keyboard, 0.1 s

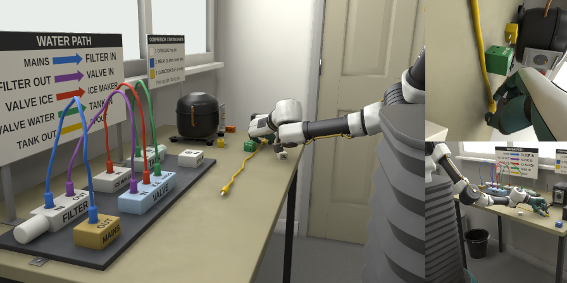R 177 339 1266, 29 61 74, -93 0 36, 12, tips 15 28 125, 15 66 126, 6 43 75, -10 40 66, -21 39 60. Base. Camera 353, 0 26 97, 100 0 0

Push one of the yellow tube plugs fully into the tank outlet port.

> x8 thumb 0 3 0 index 0 -3 0
